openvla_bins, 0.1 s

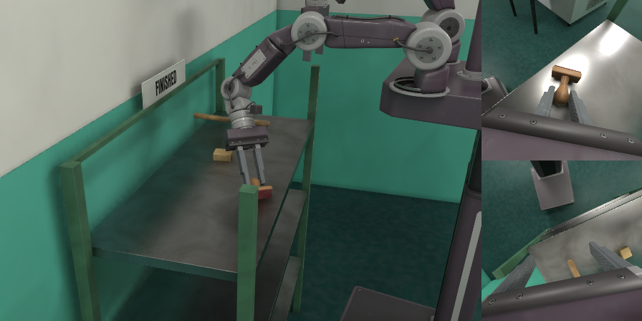R 227 -335 1525, -1 91 41, -44 36 -82, 110. L 36 55 1279, 18 95 -24, -95 11 -29, 29. Camera 600, 2 -91 -41

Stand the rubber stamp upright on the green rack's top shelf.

128 128 128 128 128 128 255 126 124 127 139 126 132 48
